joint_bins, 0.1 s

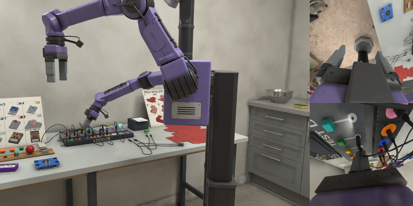R joints 80 52 69 48 -29 -51 -48, 658 -461 74, 45 31 -84, -56 83 0, 5. L joints 156 0 15 79 22 -93 43, 536 151 429, 0 0 -100, 0 -100 0, 94. Torso joints 832. Base. Camera 79 1150 503, 8 -98 -16, -100 -8 1

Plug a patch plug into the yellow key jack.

124 125 130 123 131 128 124 1 128 128 128 128 128 128 128 255 128 128 128 128
